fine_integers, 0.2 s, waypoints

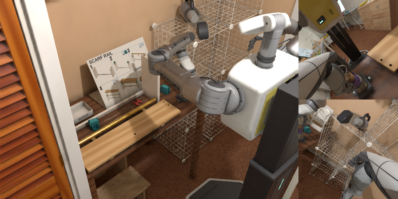R 355 -512 240, 0 0 -100, 100 0 0, 104, tips 9 -10 133, 25 112 135, 7 113 135, -11 113 131. L 535 -96 120, 0 0 -100, 99 -11 0, 37, tips 14 -24 134, 25 -77 135, 7 -77 135, -11 -77 131. Base. Camera -406 933 1107, 61 -49 -63, -63 -77 -1
35517,-51193,23982,-22194,-22187,7,10370,876,-998,13307,2490,11226,13492,653,11268,13534,-1139,11309,13135,53475,-9647,12003,23358,21003,-44,3662,1425,-2419,13396,2522,-7668,13523,682,-7733,13537,-1125,-7749,13141,0,0,0

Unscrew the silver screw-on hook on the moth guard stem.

35585,-51171,23958,-22205,-22197,4,10370,877,-993,13309,2491,11221,13493,655,11266,13535,-1140,11305,13136,53523,-9602,11921,23400,20977,85,3163,1525,-2819,13396,2522,-7368,13523,682,-7333,13537,-1125,-7349,13141,-13,-63,-3
